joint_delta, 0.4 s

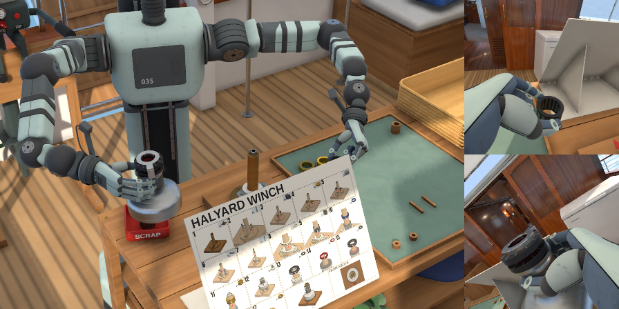R joints 117 18 8 58 -62 -3 53, 675 -80 288, -4 100 -7, 100 5 1, 44, tips 12 11 104, 17 67 105, 3 68 105, -11 69 102. L joints 151 90 30 101 30 -10 -29, 540 392 154, 34 -72 -60, -90 -43 0, 21, tips 13 -16 104, 13 -63 105, 6 -37 54, -8 -35 48. Torso joints 695. Base. Camera 1838 -141 1172, -79 16 -59, 20 98 0

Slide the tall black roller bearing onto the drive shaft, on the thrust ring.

R502499499502500501500485t504538488i500478495m500488497r501494500 L573514577708640631654485t502476494i503523493m500499500r500500500 B500500500
